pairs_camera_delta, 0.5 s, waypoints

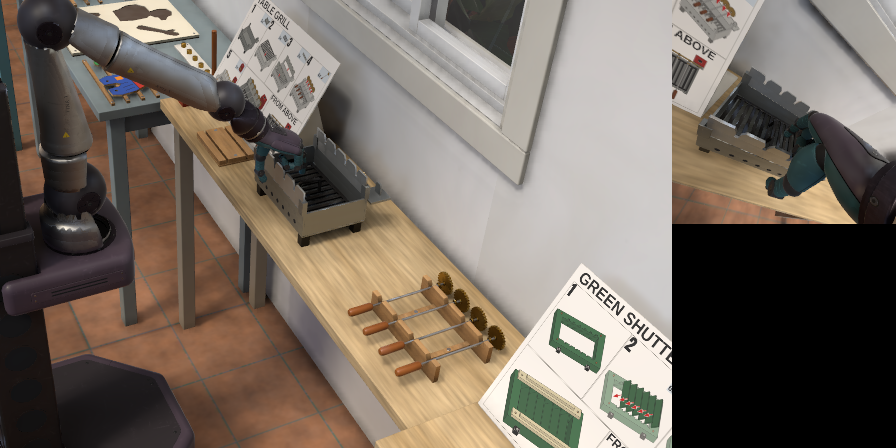R -110 -106 1892, 0 78 63, 93 -23 29, 47, tips 15 4 123, 15 90 126, 6 43 74, -10 40 66, -21 39 60. Base. Camera 1171, 8 -80 -59

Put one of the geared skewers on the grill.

position x=+89 y=+27 z=-88 rotation rx=-0.3 ry=+21.3 rz=+18.7 grip=-29 thumb thumb_x=+2 thumb_y=+21 thumb_z=-16 index index_x=+2 index_y=-20 index_z=-18 middle middle_x=+0 middle_y=+0 middle_z=+0 ring ring_x=+0 ring_y=+0 ring_z=+0 little little_x=+0 little_y=+0 little_z=+0 | base forward=+0 left=+0 turn_left=+0.0
